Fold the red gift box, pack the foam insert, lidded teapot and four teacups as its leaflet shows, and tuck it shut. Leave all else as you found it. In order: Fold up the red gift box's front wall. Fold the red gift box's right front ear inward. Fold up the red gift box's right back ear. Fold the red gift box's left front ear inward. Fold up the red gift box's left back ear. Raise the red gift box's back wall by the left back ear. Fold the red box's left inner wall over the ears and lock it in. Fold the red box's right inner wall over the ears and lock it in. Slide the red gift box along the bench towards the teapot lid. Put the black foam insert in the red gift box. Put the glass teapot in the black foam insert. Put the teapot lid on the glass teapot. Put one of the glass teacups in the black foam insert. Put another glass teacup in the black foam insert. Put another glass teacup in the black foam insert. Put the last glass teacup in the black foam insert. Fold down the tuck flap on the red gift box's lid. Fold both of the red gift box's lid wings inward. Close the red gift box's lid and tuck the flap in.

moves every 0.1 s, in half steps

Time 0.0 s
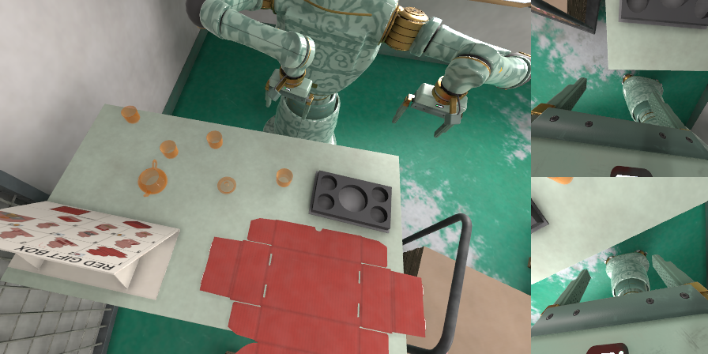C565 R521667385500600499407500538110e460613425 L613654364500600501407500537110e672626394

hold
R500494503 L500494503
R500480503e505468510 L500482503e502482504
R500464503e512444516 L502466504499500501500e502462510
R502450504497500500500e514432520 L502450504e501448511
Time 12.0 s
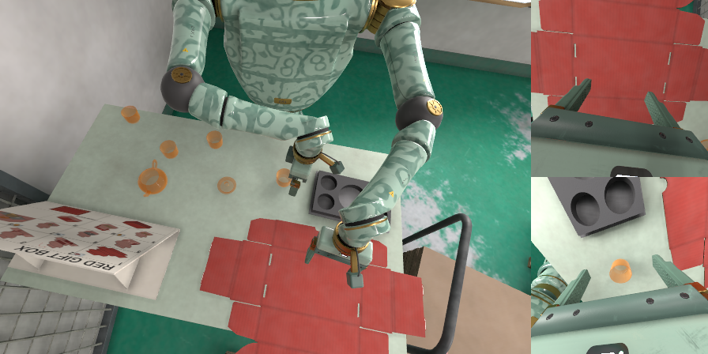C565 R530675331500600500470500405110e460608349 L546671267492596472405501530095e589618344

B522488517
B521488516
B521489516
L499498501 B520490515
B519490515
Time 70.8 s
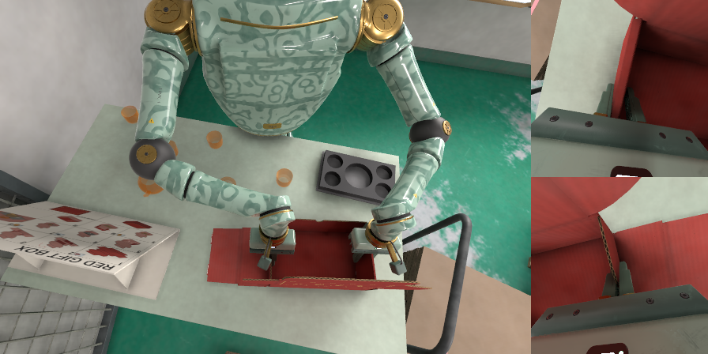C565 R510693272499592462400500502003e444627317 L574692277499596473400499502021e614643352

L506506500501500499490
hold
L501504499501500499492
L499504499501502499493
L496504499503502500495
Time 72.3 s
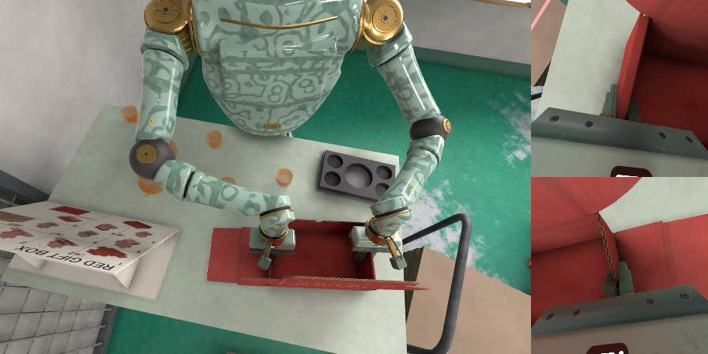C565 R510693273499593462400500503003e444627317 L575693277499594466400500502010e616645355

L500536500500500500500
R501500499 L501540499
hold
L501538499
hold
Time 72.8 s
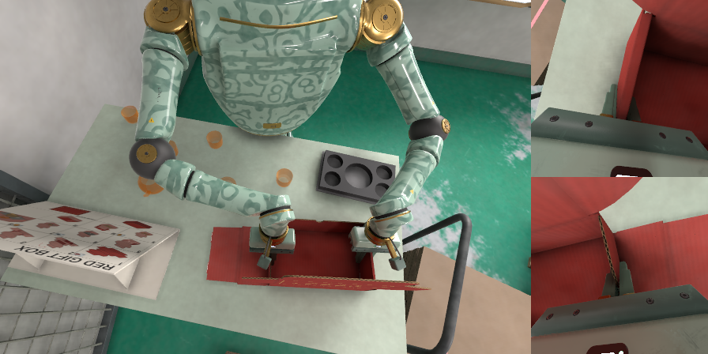C565 R510693273499593462400500503003e444627317 L575694277500594467400500502010e615645355

hold
hold
hold
hold
hold
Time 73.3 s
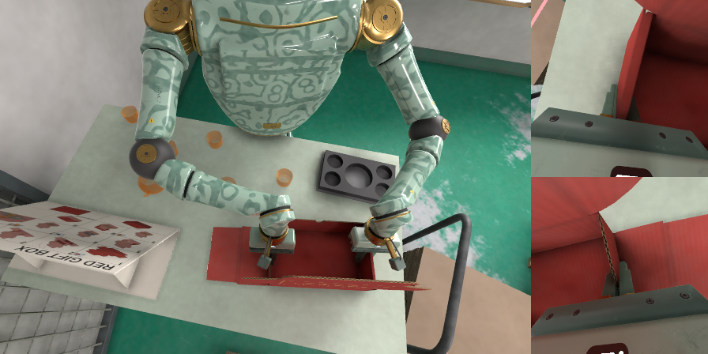C565 R510693273499593462400500503003e444627317 L575694277500595467400500502010e615645355

hold
hold
hold
L500540497
hold
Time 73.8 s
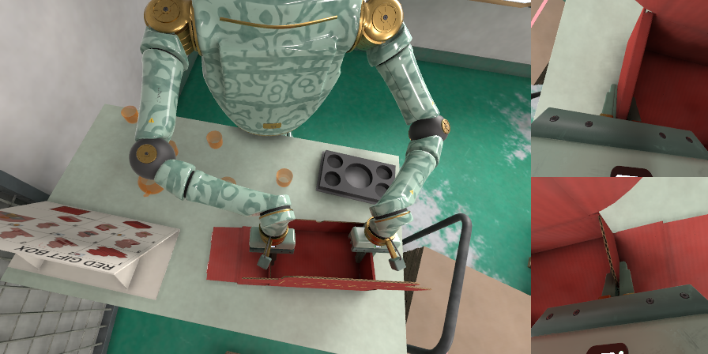C565 R510693273499593462400500503003e444627317 L575694277500595467400500502010e615645355

L500542497
hold
hold
hold
hold
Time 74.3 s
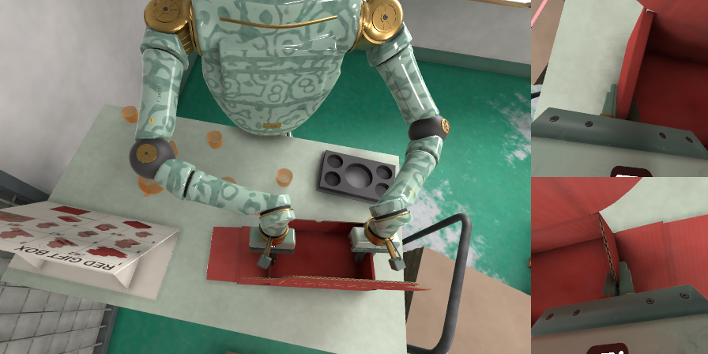C565 R510693273499592462400500503003e444627317 L575694277500595468400500502010e615645355

hold
hold
hold
hold
R503504497 L503540497
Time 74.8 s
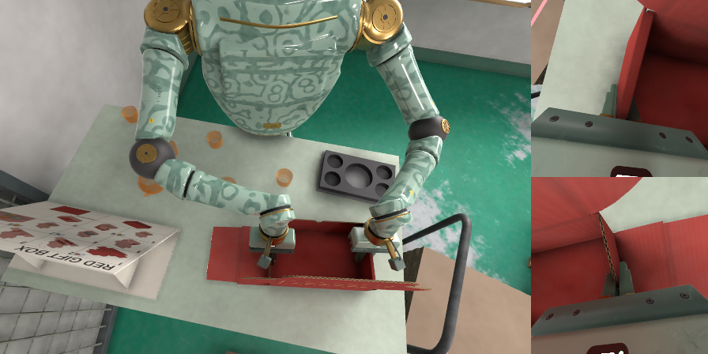C565 R510693273499593462400500503003e444627317 L575694277500595468400500502010e615645355

R501510499 L503540497494502498500
R503514500 L505540497495502493500
R501514501 L507538495495502493500
L508538497495500490500
hold
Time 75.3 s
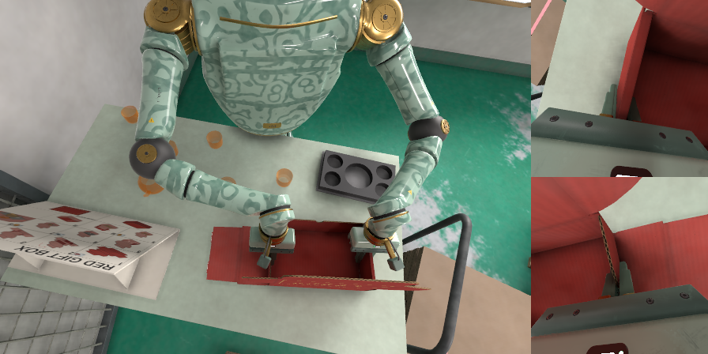C565 R510693273499592462400500503003e444627317 L576694277502595468400503502010e615645354

R503514500501500499508 L508538497495500493508
hold
hold
R501514499500500500500
L507538495494498495500
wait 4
R501510499500500500512
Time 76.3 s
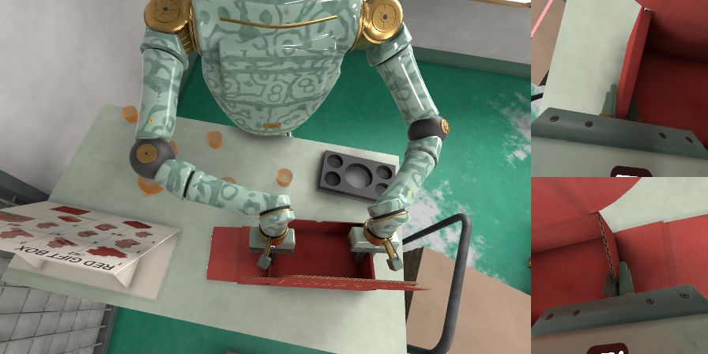C565 R510693273499593462400500503003e444628317 L576694277502595468400504503011e614645354

hold
R501512499 L508540497
R501516499 L508542497
hold
hold
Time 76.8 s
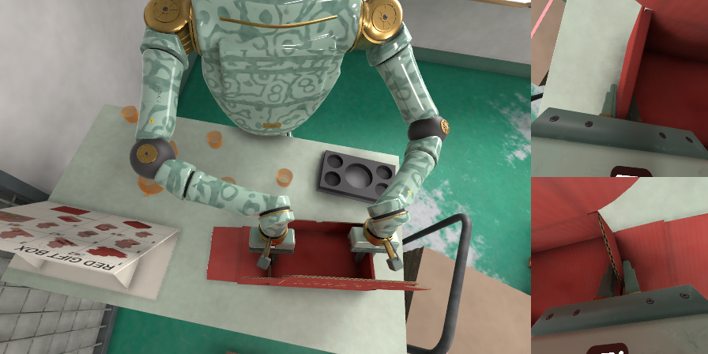C565 R510693273499593463400500503015e444628317 L576694277503595468400504503011e614645354

hold
hold
hold
R501506499 L504530496494498498500
R501498499497500500509 L500520497496500502500
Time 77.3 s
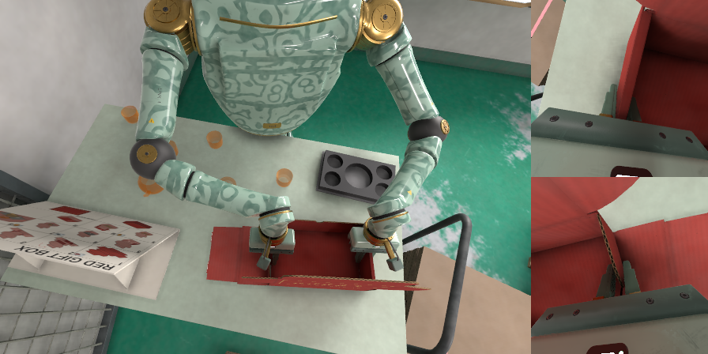C565 R510693273499593464400500503015e444628317 L576694277502595468400504503011e614645354

R501496499 L497508497496500504500
R500492497 L496500499496502504500
R499474499 L496498499496502504500
R500450500499500501500e497464492 L497500500499502501508
R500422500
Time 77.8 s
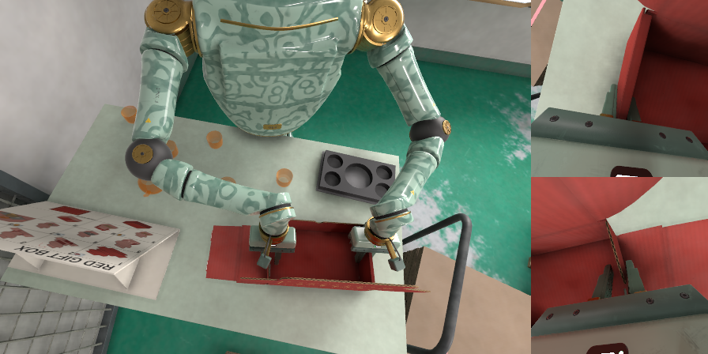C565 R510687273499593462400500503024e442624316 L575694277499595468400500504010e615645355

R500404500
R499394501
R493400502500500500497
R466444502
R435494504501502501497
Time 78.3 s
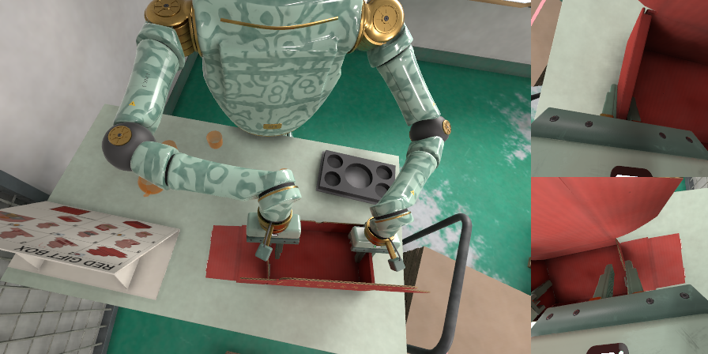C565 R508664273499592462400500503021e438610314 L575694277499595468400500504009e615645355

R412524505
R403530507500500500497
R397530508500500500500
R396530509501502501497
R397530508
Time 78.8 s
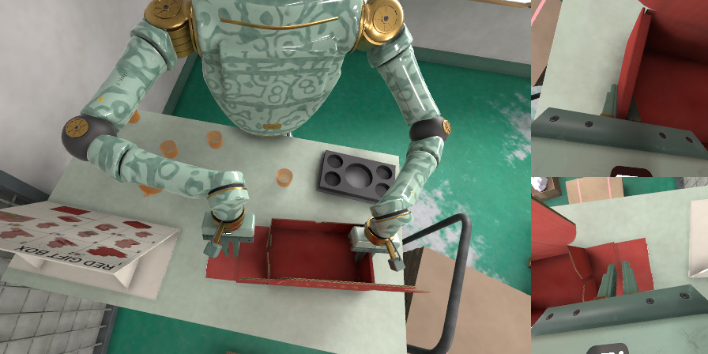C565 R482671275499592462400500504012e415614321 L575694277499595468400500504009e615645355

R401532506500500500497
R415538505500500500500
R434544506500502500497
R463532505
R487512502
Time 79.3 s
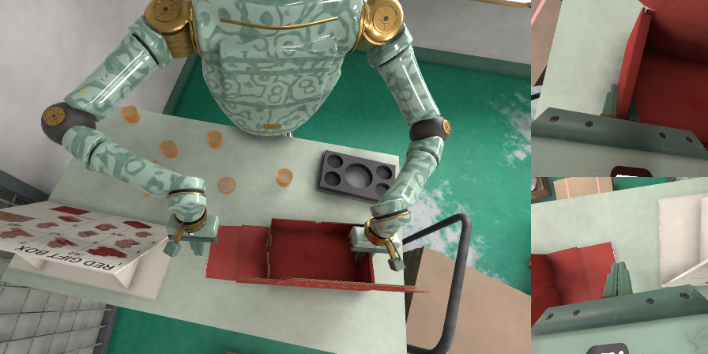C565 R463681276499593462400500504000e400618331 L575694277499595468400500504009e615645355

hold
hold
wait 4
R500498503
hold
hold
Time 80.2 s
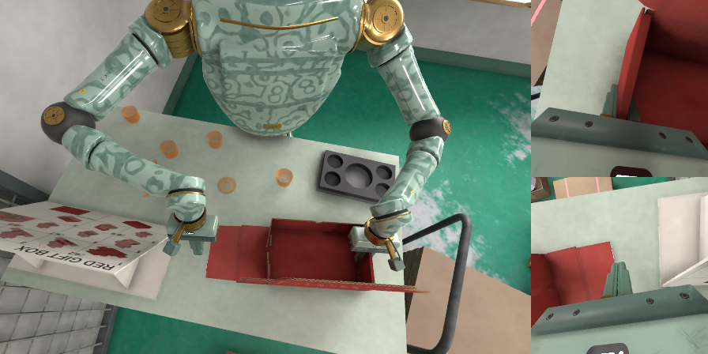C565 R463680277498593462400500504000e400618331 L575694277499595468400500504009e615645355

R500500500
hold
R499510501 L500504500497500500490
R499530504 L500510500
R498544509 L500514500
R498548509 L500520500
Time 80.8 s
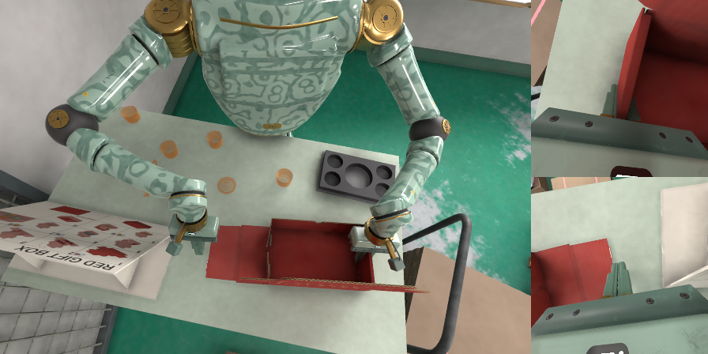C565 R462687278498593462400500504000e400621332 L575694277499595468400500504009e615645355

R498544506 L500522500
R500538503
R500532500
R500526500
R500520500
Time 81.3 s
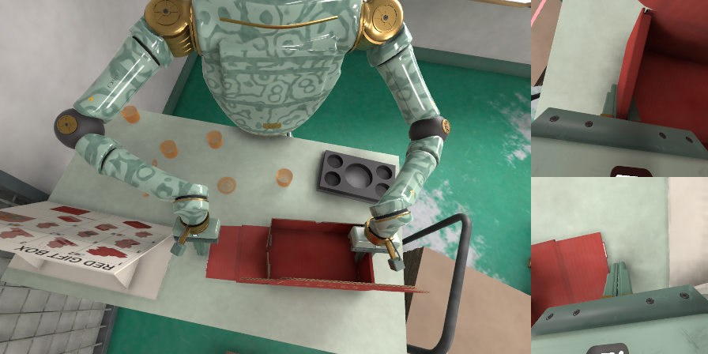C565 R462695279498592461400500504000e401626333 L575694277499595468400500504009e615645355

hold
hold
R503508500
R506502500
R511502499503500500500
R517502499
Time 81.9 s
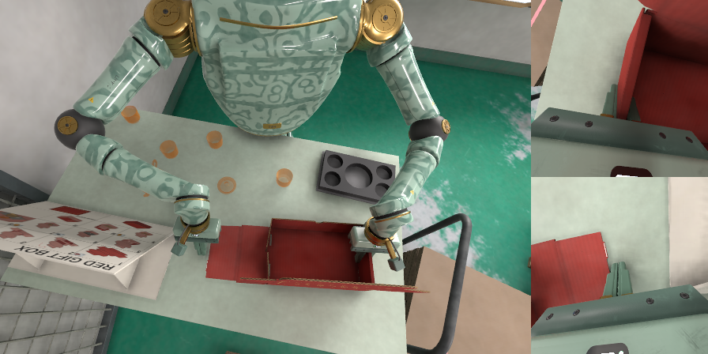C565 R462695279498592462400500505000e401626332 L575694277499595468400500504009e615645355

R521502497
R520500496
R512490495
R510476498
R511466499500498497500 L499522499499500501500
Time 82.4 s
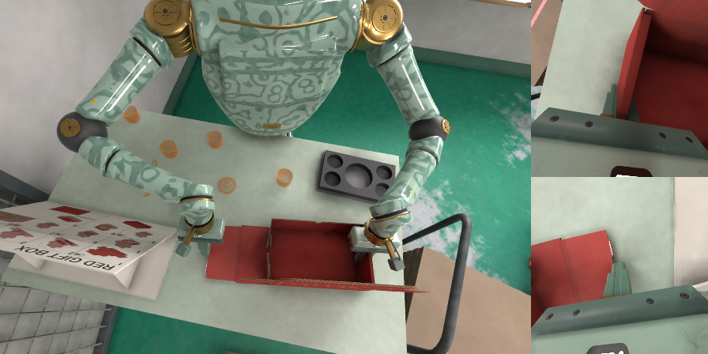C565 R465693278497593462400499505000e403625331 L575694277499595468400501503009e615645355

R511462499500498494500e491476498
R514458499499496489500
R518452497499494483500
R524448497500492479500
R530446497499490477500
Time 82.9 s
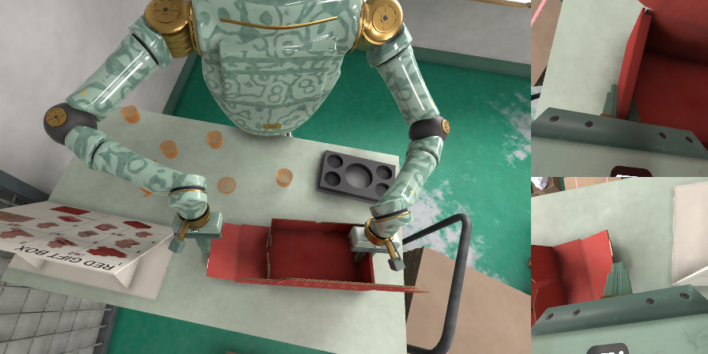C565 R468681279509592462400509501000e399620332 L575694277499595468400500504009e615645355

R535444496499490477500
R540444498500492479500 L500522500
R544448496500492482500
R546450496499494483500
R548454497501496487500
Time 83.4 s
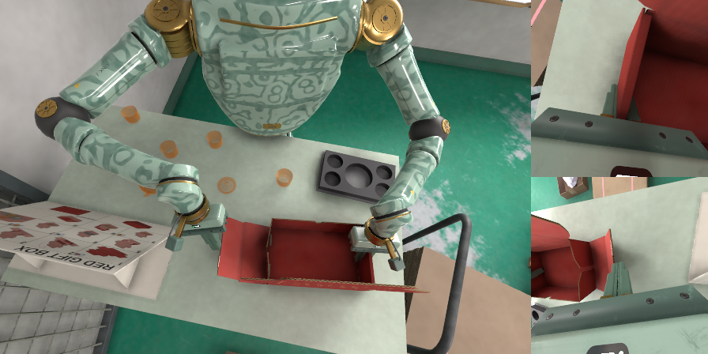C565 R477667278527589463404526494000e398616332 L575694277499595468400500504009e615645355

R541462496
R500488497499504510500
R457518500500510524500
R431546500500510527500
R426566502500508521500
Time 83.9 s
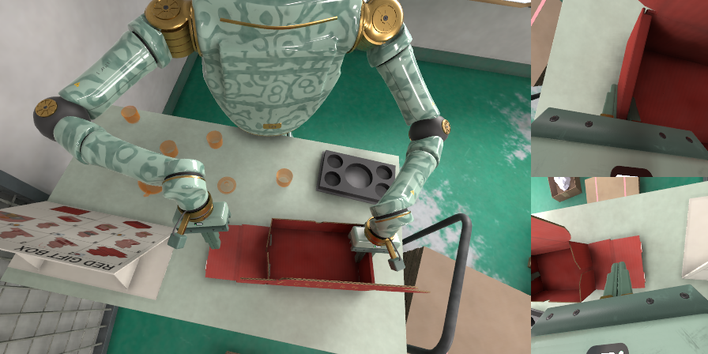C565 R474667278516591462401517498000e400614331 L575694277499595468400500504009e615645355

R438582501500508518500
R453590499501506517500
R474590499502502507500
R490580499501500499500e501530508
R499548499
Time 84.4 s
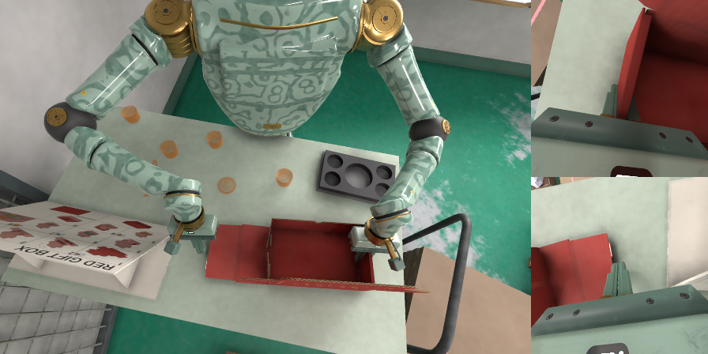C565 R463689279506593463400507501000e398623334 L575694277499595468400500504009e615645355

R503516500
R501502499499500499500
hold
hold
hold
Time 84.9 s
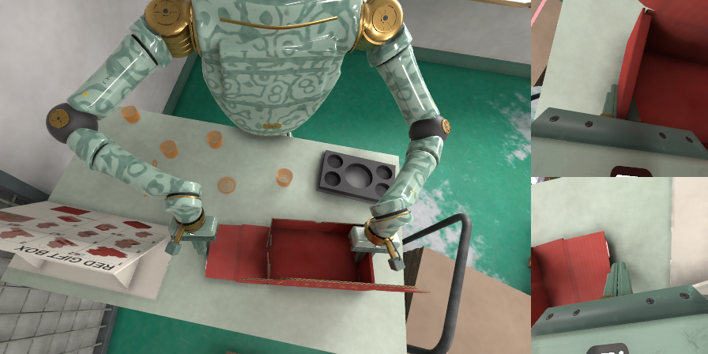C565 R463691279507592462400508501000e398623335 L575694277499595468400500504009e615645355

hold
R503500497
hold
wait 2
R503512497500502506500
R503522497501504511500
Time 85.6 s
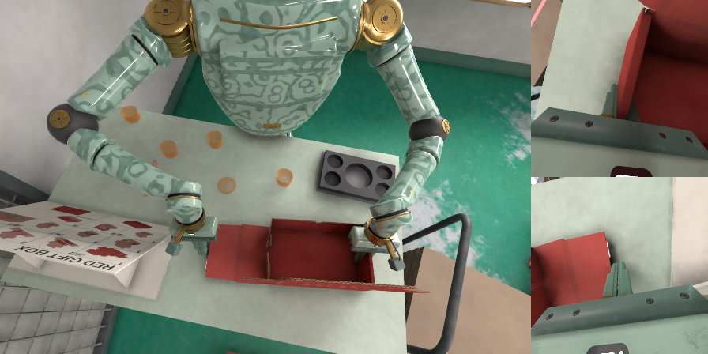C565 R463692278506592462400507502000e399624334 L575694277499595468400500504009e615645355

R510518498
R518504497
R515488498
R513474498500498497500
R514466499501496493500
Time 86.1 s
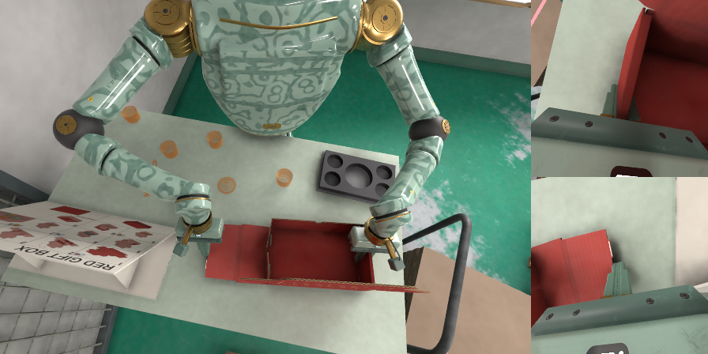C565 R465692278501592462400503503000e402624332 L575694277499595468400500504009e615645355

R517462499501496490500
R521460497501494487500
R525458498499492486500
R528456498499492483500
R533454499500492482500
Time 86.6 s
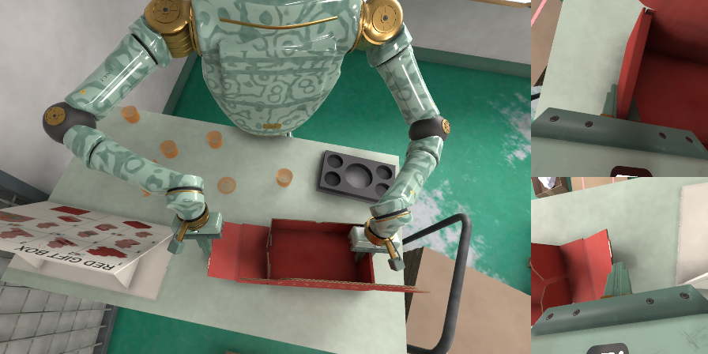C565 R469680278513591462401514499000e399620333 L575694277499595468400500503009e615645355

R537454498499492480500
R541458499499492480500
R542460497500492482500
R540462498500492482500
R527476497
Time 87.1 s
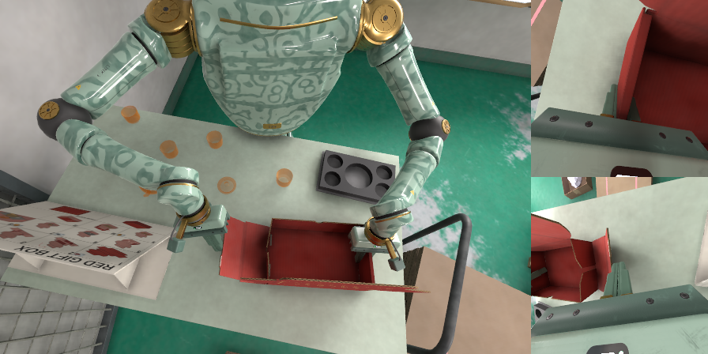C565 R479669278531588463405530492000e398618333 L575694277499595468400500504009e615645355

hold
hold
hold
R517498499501494487500
R532496497503490476500
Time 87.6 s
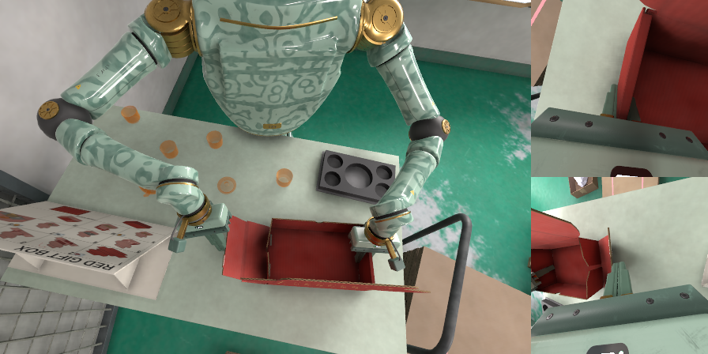C565 R480668278533587463406532491000e398618333 L575694277499595468400500504009e615645355

R544494496506490476500
R554490497507494483509
R559492499509496490500
R560496502511498496525
R557504502511500499500
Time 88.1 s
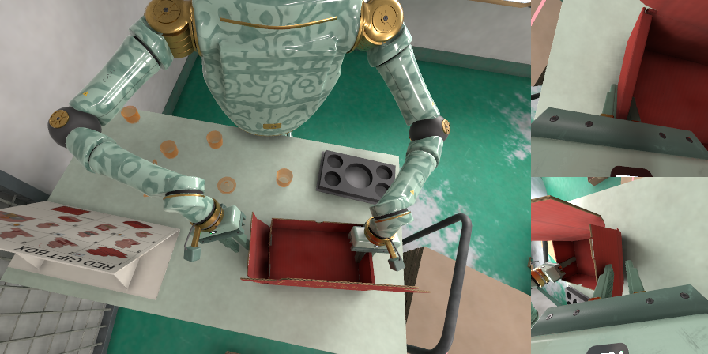C565 R494666278549583472413548489033e404620329 L575694277499595468400500504009e615645355

R557510502508500499524e544498472
R554514502
R552518501
R547526501
R544532502
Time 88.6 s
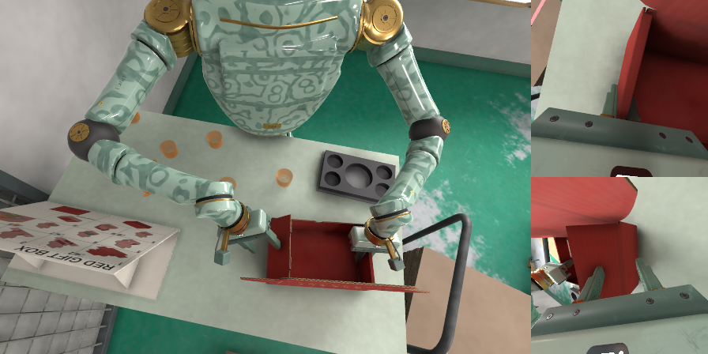C565 R508669278549583475413548491057e415622323 L575694277499595468400500504009e615645355

R534534501
R524532500
R514520499
hold
hold
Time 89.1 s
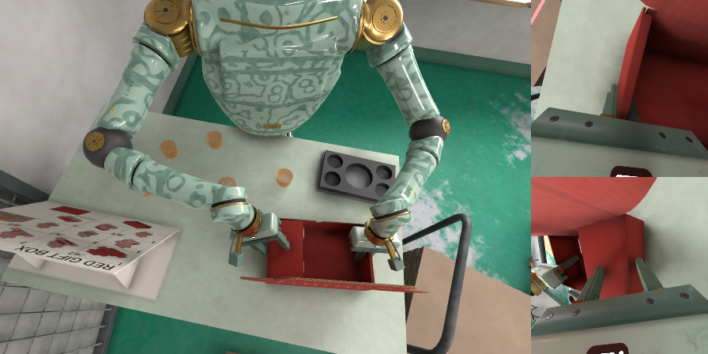C565 R513675279549583475413548490057e420625322 L575694277499595468400500504009e615645355

R501504499
R501504499501500501500
R501506499502502504500
R503510497501504517500
R503514497502506528500
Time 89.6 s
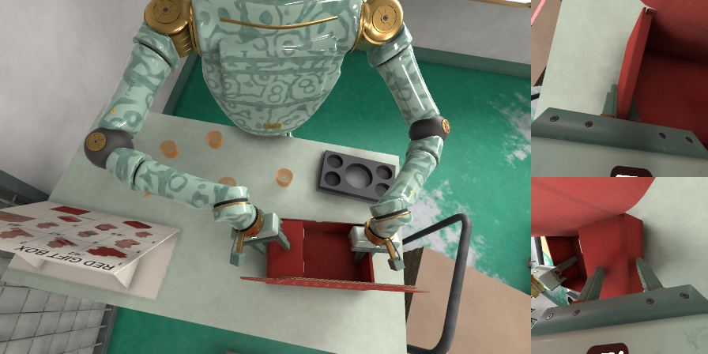C565 R513676279545586475411544492057e422624320 L575694277499595468400500504009e615645355

R504518498502508534500
R503520497501510535500
R503522497501510535500
R501524496502510534500
R500528497502508531500
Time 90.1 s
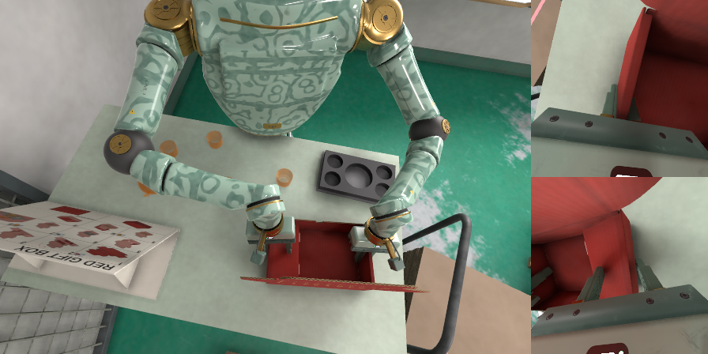C565 R514680279515595473401516500057e437619315 L575694277499595468400500504009e615645355

R497534497500506527496
R494540498501504520500
R491542498501504514493
R491540498
R490536499500500503490
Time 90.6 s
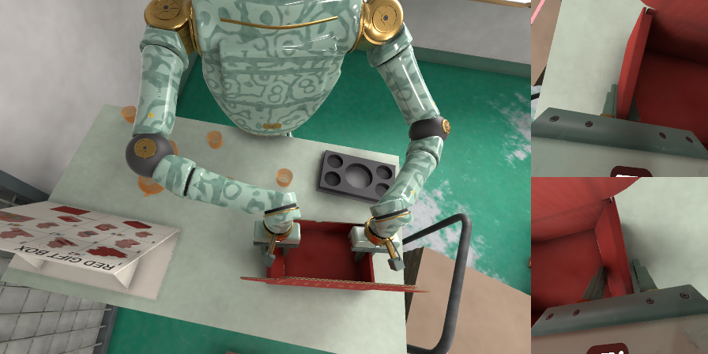C565 R513689279499596474400501504046e445621315 L575694277499595468400500504009e615645355

R490522499
R489508498500500500487
R483500498
R481498497500500503493
R484498497500500503482
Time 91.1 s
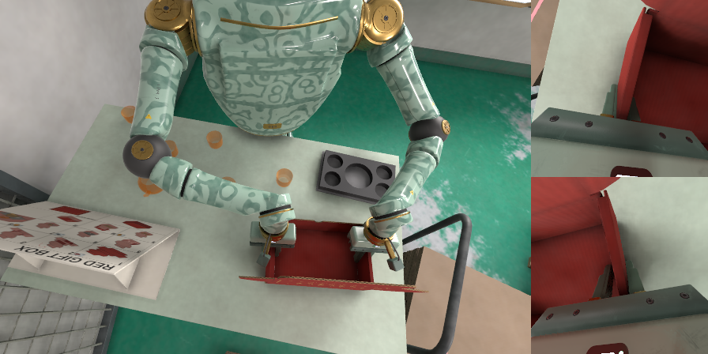C565 R510691279500596474400501504022e443622315 L574694277498595468400500504009e615645354

hold
R500502500501498501496
hold
hold
hold
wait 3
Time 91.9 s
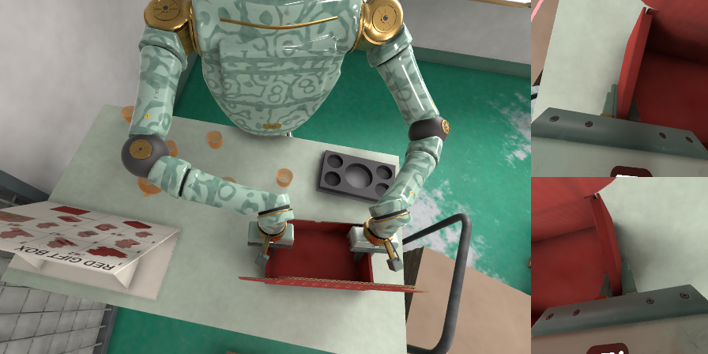C565 R509691279499596474400500504009e443621315 L574694277498595468400500504009e615645354

R503508497490500499508
R505514494482500500500
R504518496
R504520498
R503522500
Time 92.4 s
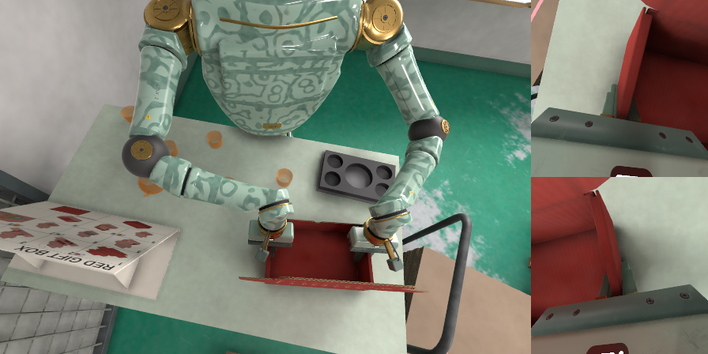C565 R509692278498594466400500505010e442622315 L574694277498595468400500504009e615645354

R503524500
R503528500
R504530498497498500500
R504530498
R504530498
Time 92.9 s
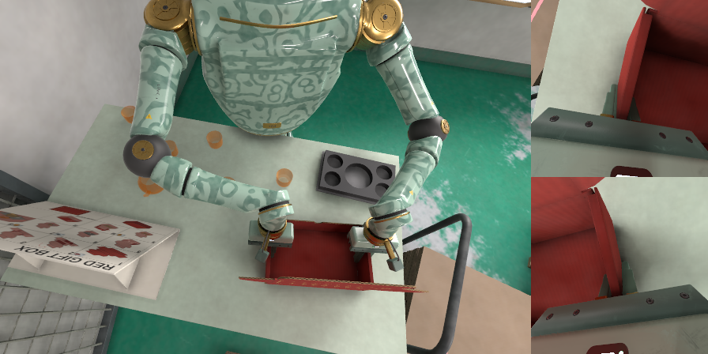C565 R509693278498594467400500505010e443623316 L574694277498595468400500504009e614645354

hold
hold
hold
R503516500 L501510501
R501506501 L499500504
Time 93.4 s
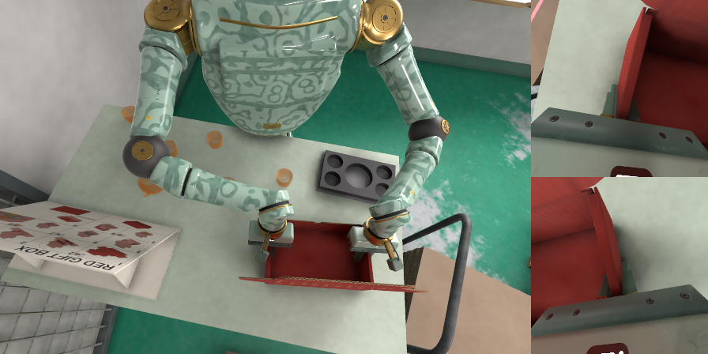C565 R509693278498594467400500505010e443623316 L574694277499595468400500504009e615645354

R495498512 L491498516
R489494525 L482496529
R481494539 L476496540
R479496545499502499500 L474498544500502500500
R479498548 L474500544
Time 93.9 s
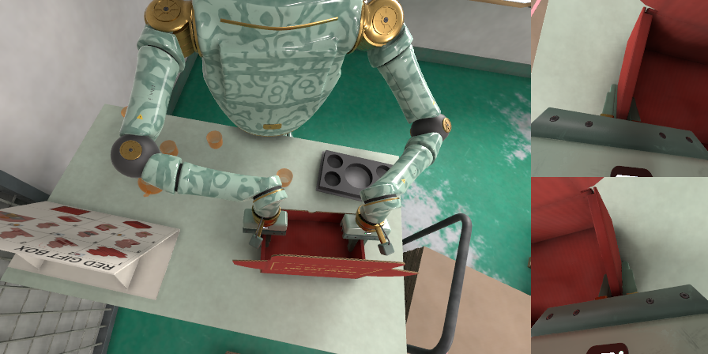C565 R505692287498594466400500505010e437622316 L570693286499594466400501503009e617646358

R479498548e476490503 L476500543
R478498550 L476500543501502501500
R477498547500500500500 L477500541
R486500531 L486500528
R497500513500500500500
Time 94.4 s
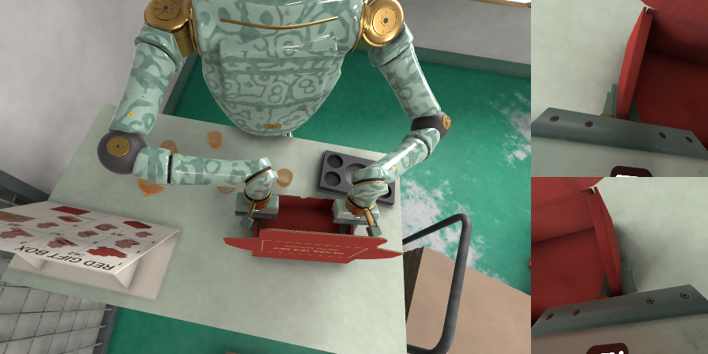C565 R500692296498594466400500505010e431621317 L565693295498594467400500505009e619647361

R500500503
hold
L500500500
hold
R500498503
R499498504
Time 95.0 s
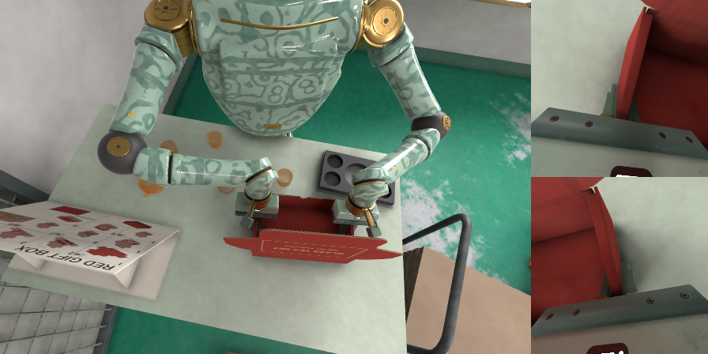C565 R500692297498594466400500506009e431621317 L565693294498594467400500505009e619647361

hold
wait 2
R500498503499498499490
R500494503499498499521 L500498500501498499521
L500496500
R500490500 L500494500
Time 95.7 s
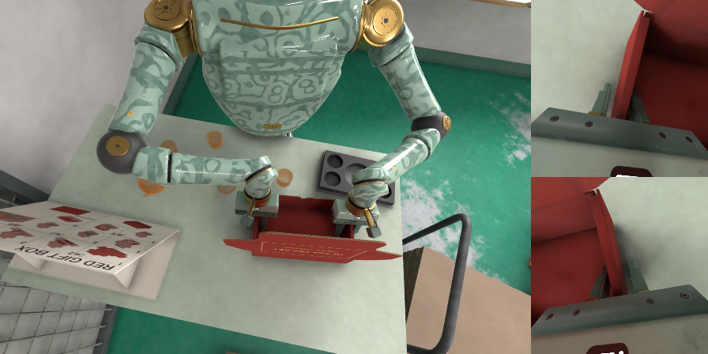C565 R500692297498594466400500506030e431620317 L565693294498594467400500505030e619647361

R500476500 L501476501
R500454500 L500454503
R500428500 L500428503
R500406500 L499406501
R500396500 L499396501
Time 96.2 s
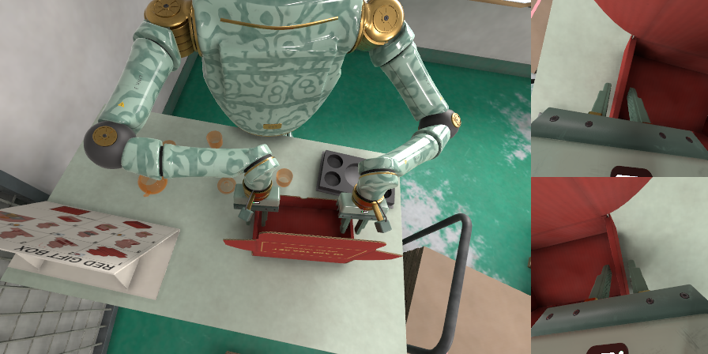C565 R500677297499594465400501505030e429611316 L565679295499594467400500505030e621640357

R499402501 L499402501
R499438501 L500438500
hold
R500498500 L500498500
hold
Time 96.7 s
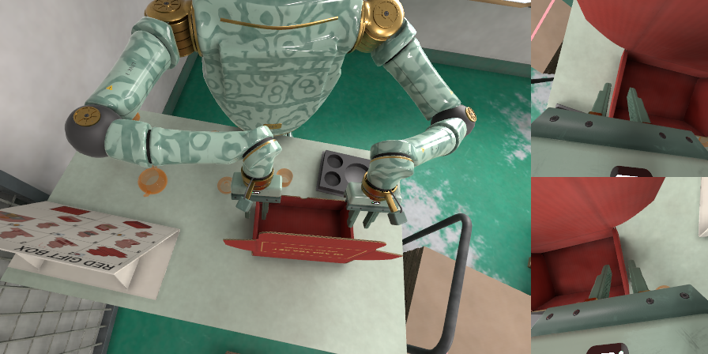C565 R500664297499594466400501505030e428601316 L565665294499595467400500504030e622633353

B500500499
B496504491
B488512477
R502498504499500501500 B481521461
B475528448
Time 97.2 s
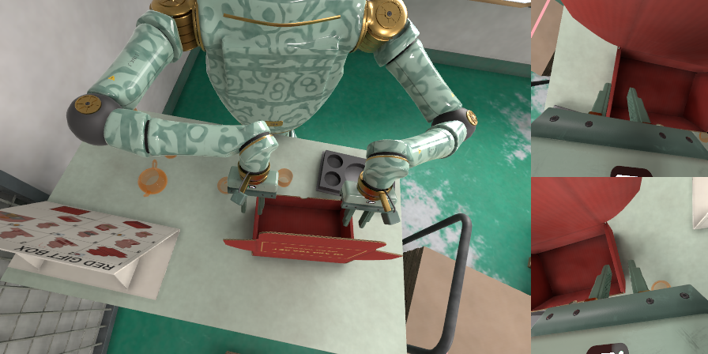C565 R496664302496594466401500512030e427601326 L561665296497595468401500511030e622633351

B472532440
R500500500 B471533438
B473531442
B476526451
B482518465
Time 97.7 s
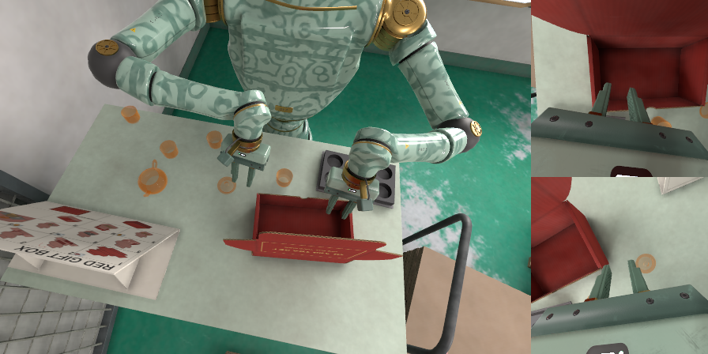C565 R489664320489594467405500530030e426601359 L552665301491595469404500530030e622633343

B491509482
hold
hold
hold
hold
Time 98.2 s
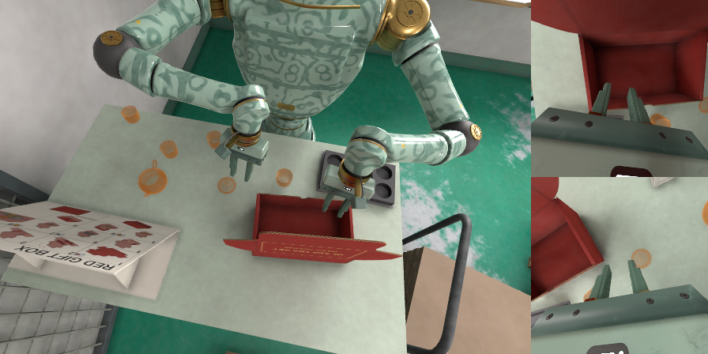C565 R488664325488594468406500535030e426601364 L549665303489595469406500534030e621633342

R461502508500494500513 L523502523503522497504
R420508512500490500530 L544506544505546494508
R395510519500486500500 L558508559507562495500
R388510521501484499519 L564508567507568495505
R384512520500484500500 L570510569505572497500
